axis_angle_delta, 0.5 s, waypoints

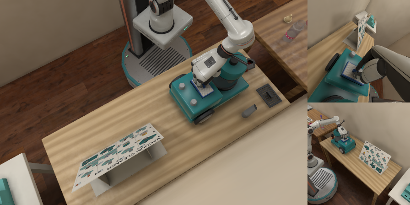R 569 -254 210, 1 3 -100, -32 -95 -3, 0, tips 22 52 177, 23 79 179, 9 64 89, -14 61 79, -31 59 73. Base. Camera 715 -697 1133, -26 22 -94, 73 69 -4

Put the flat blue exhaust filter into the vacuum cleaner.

position: 0.0 -0.1 -0.6; rotation: -0.90 -0.45 0.00 2.7; gripper: 0.0; thumb: 0.2 1.5 -0.4; index: 0.2 -1.5 -0.5; middle: 0.0 -0.1 0.0; ring: 0.0 0.1 0.0; little: 0.1 0.0 0.1
base: 0.0 0.0 0.0
